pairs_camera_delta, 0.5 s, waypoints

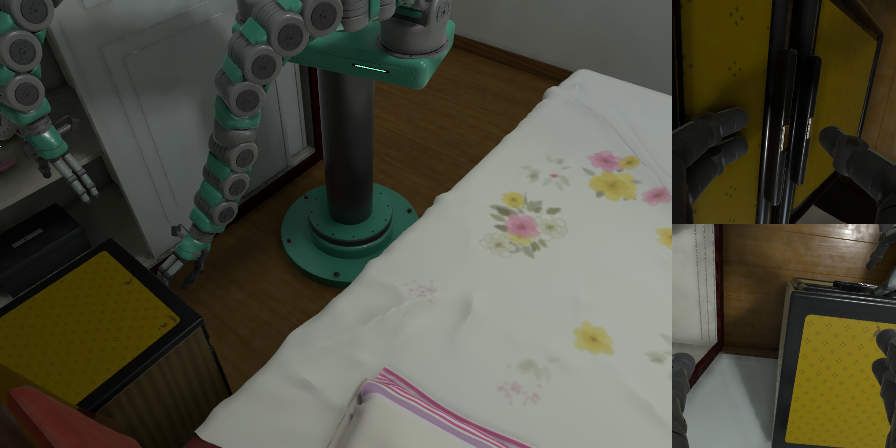R -593 -90 1131, 4 69 72, 85 36 -39, 126, tips 0 -75 146, 12 74 147, -12 74 147. L -400 152 1278, -49 83 28, 50 -1 87, 51, tips 0 34 146, 12 -33 147, -12 -34 147. Camera 1037, -4 -70 -72

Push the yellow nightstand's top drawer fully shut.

R: position x=+0 y=+0 z=+0 | L: position x=+19 y=-23 z=+7 rotation rx=+0.5 ry=+0.3 rz=-0.4 grip=+3 thumb thumb_x=+0 thumb_y=+0 thumb_z=+0 index index_x=+0 index_y=+0 index_z=+0 middle middle_x=+0 middle_y=-4 middle_z=+0
